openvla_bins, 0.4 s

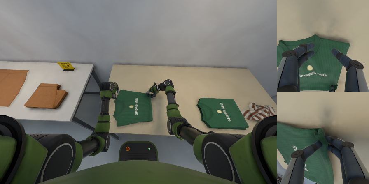R 108 38 959, -34 49 80, 94 21 27, 0, tips 0 -8 142, 12 9 145, -12 9 145. L -205 26 901, 0 54 84, 21 -82 52, 44, tips 0 31 146, 12 -30 147, -12 -30 147. Base. Head 0 57. Camera 1661, 0 -54 -84

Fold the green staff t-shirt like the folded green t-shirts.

124 132 125 128 124 122 0 128 128 128 128 128 128 128 128 128 128 128 128 128 128 128 91 128 128 128 128 128 128 128 128 128 137 141 120 128 128
